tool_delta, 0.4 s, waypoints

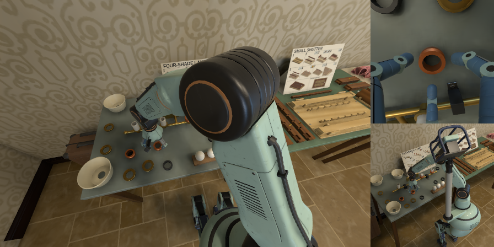R -150 587 301, 0 100 -1, -84 1 55, 64, tips 0 -40 146, 35 20 146, -35 20 147. Base. Head -6 54. Camera 635, 0 81 59, 100 0 0

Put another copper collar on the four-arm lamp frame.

R500500528500500499487t500508500i494497500m506497500
